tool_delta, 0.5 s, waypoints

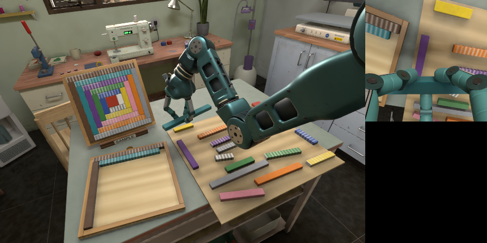R -27 413 579, 0 100 1, 100 0 10, 30, tips 0 -22 152, 19 11 152, -22 12 152. Base. Camera 583, -4 60 80, 100 7 0

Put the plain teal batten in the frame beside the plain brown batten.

R434362498500500435486t500503499i495497498m507496498 B500500500
